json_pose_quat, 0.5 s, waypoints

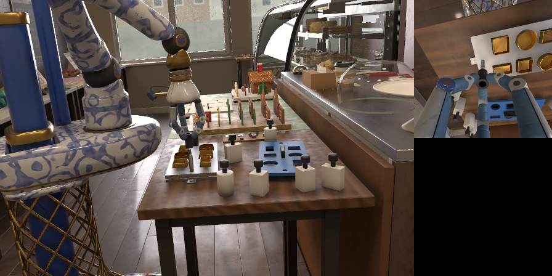R 222 -231 134, 3 -2 -100, 94 35 2, 16, tips 0 -16 146, 13 7 146, -14 8 146. Base. Camera -184 -1176 411, 42 86 -27, 89 -46 -7
{"arm": {"position": [0.222, -0.231, 0.134], "rotation": [0.018, 0.571, 0.821, 0.002], "gripper": 0.016, "thumb": [0.000, -0.016, 0.146], "index": [0.013, 0.007, 0.146], "middle": [-0.014, 0.008, 0.146]}, "base": [0.000, 0.000, 0.000]}

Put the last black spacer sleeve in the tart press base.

{"arm": {"position": [0.223, -0.230, 0.115], "rotation": [0.006, 0.571, 0.821, -0.004], "gripper": 0.001, "thumb": [0.000, -0.005, 0.141], "index": [0.002, -0.001, 0.139], "middle": [-0.002, 0.000, 0.139]}}
